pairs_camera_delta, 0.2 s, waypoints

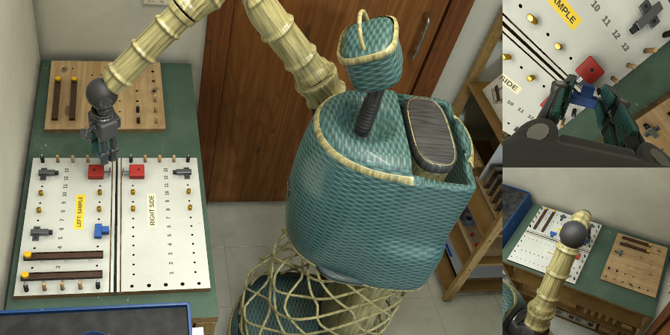R -442 -46 1863, -14 68 72, -60 -64 48, 45. Base. Camera 1472, 14 -68 -72

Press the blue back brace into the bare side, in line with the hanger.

position x=+21 y=+38 z=-31 rotation rx=-0.9 ry=+4.4 rz=+4.7 grip=-10 | base forward=+0 left=+0 turn_left=+0.0
